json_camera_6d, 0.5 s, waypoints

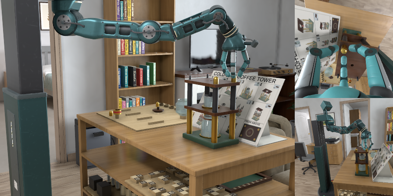R 344 -97 1445, 4 98 20, -97 8 -21, 32, tips 0 -24 153, 21 12 152, -21 12 152. Base. Camera 1273, -1 -98 -18
{"arm": {"position": [0.344, -0.097, 1.445], "rotation": [0.222, 0.184, -0.957, -0.974, 0.082, -0.211], "gripper": 0.032, "thumb": [0.000, -0.024, 0.153], "index": [0.021, 0.012, 0.152], "middle": [-0.021, 0.012, 0.152]}, "base": [0.000, 0.000, 0.000]}

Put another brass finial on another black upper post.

{"arm": {"position": [0.372, -0.142, 1.445], "rotation": [0.585, -0.227, -0.779, -0.788, 0.069, -0.612], "gripper": 0.032, "thumb": [0.000, -0.024, 0.152], "index": [0.021, 0.013, 0.152], "middle": [-0.021, 0.013, 0.153]}, "base": [0.000, 0.000, 0.000]}
